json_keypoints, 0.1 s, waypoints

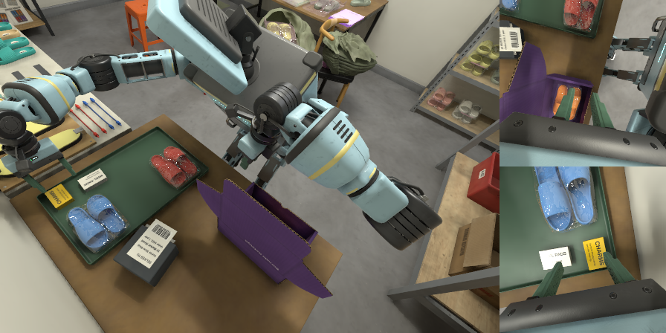R 668 -257 849, 0 20 -98, 100 -1 0, 74. L 302 175 1020, 1 -17 -98, -100 -1 -1, 30. Base. Camera 614 365 1498, -50 -30 -81, -64 76 12
{"right": {"points": [667.1, -281.3, 966.5, 620.5, -256.6, 848.9, 714.7, -258.0, 849.0]}, "left": {"points": [300.3, 196.2, 1137.9, 276.4, 175.1, 1019.5, 326.8, 175.6, 1020.0]}, "base": [0.0, 0.0, 0.000]}

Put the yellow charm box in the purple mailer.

{"right": {"points": [688.1, -286.4, 961.9, 642.1, -262.7, 843.8, 736.3, -263.3, 844.6]}, "left": {"points": [299.9, 196.2, 1137.5, 275.8, 175.0, 1019.1, 326.3, 175.5, 1019.5]}, "base": [-0.3, 0.2, 0.000]}
